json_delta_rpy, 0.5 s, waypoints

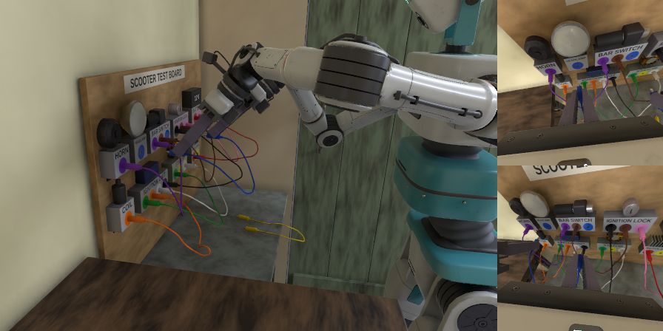R 616 -22 1080, 69 26 -67, 9 -96 -28, 12. L 652 140 1076, 64 5 -77, 0 -100 -6, 12. Base. Camera 372 908 1320, 15 -93 -33, -98 -17 3

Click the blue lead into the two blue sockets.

{"right": {"position": {"x": 82.9, "y": -0.1, "z": -9.0}, "rotation": {"roll": 1.4, "pitch": 3.1, "yaw": -4.5}, "grip": 0.00}, "left": {"position": {"x": 43.9, "y": 0.1, "z": -7.1}, "rotation": {"roll": 0.6, "pitch": 1.7, "yaw": 0.1}, "grip": 0.00}, "base": {"forward": 0.1, "left": 0.0, "turn_left": 0.0}}
